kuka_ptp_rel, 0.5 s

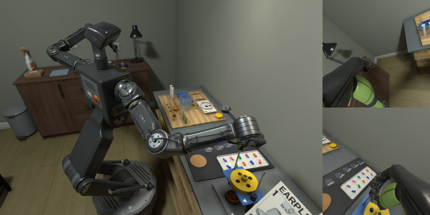R joints 123 113 -85 67 97 -91 -25, 222 -704 276, 11 27 -96, 97 -25 4, 14, tips 15 31 124, 24 59 125, 6 61 126, -10 43 56, -22 41 51. L joints 62 114 -34 111 109 -76 7, 312 482 386, 0 0 -100, -100 0 0, 96, tips 15 12 123, 21 -106 124, 4 -106 125, -13 -107 122, -28 -104 102. Torso joints 391. Base. Camera -376 -891 815, 56 62 -55, 73 -68 -3

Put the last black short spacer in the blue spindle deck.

R: PTP_REL {A1 3.55, A2 4.62, A3 -12.03, A4 1.24, A5 2.12, A6 8.20, A7 -4.58}
R: GRIP(0.2)
L: PTP_REL {A1 0.02, A2 0.01, A3 -0.07, A4 0.03, A5 -0.02, A6 0.05, A7 0.00}
